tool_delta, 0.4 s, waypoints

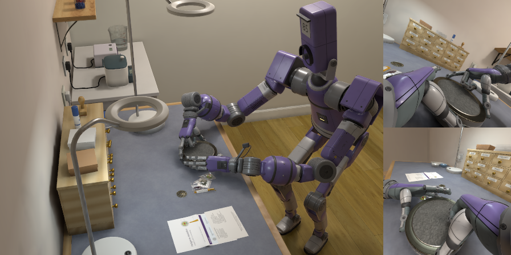R 15 1021 1399, 34 91 -25, -56 -1 -83, 96, tips 17 -25 118, 20 35 72, 3 137 115, -10 32 69. L 53 1025 1344, -45 41 80, 90 20 40, 96, tips 23 21 120, 26 -144 97, 5 -153 102, -14 -121 116. Camera 1049, 0 54 84, 100 0 0

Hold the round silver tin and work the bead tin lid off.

R505500503500500500485t498507503m503485508r500500500 L500500501500500500500t498488505i500500500m500500501r503514505
